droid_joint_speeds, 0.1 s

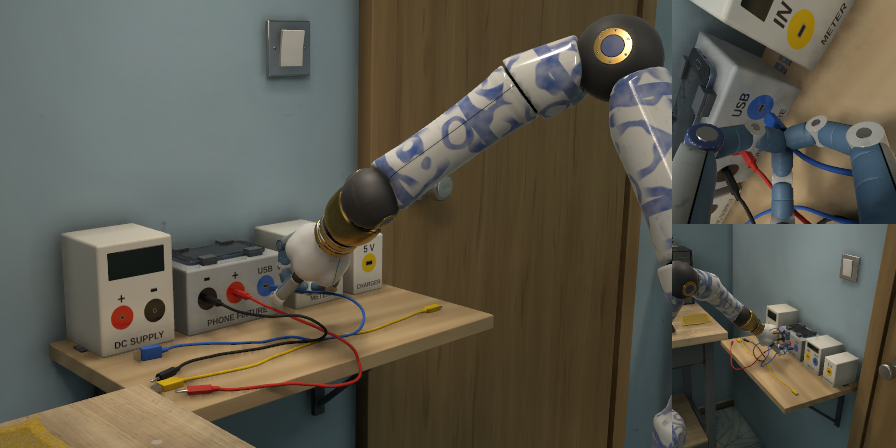R joints 20 26 44 111 -96 34 -82, 655 89 57, 77 -10 -63, -63 3 -78, 0, tips 0 -6 131, 9 4 132, -8 3 132. Torso joints 383. Base. Camera -285 869 398, 72 -67 -20, -68 -73 0

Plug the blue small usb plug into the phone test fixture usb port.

[-0.01, 0.03, 0.00, -0.07, 0.05, 0.01, -0.08, 1.00, 0.000, 0.000, 0.000, 0.000, 0.000, 0.000, 0.000, 0.000, 0.000, 0.000, 0.000, 0.000, 0.00]
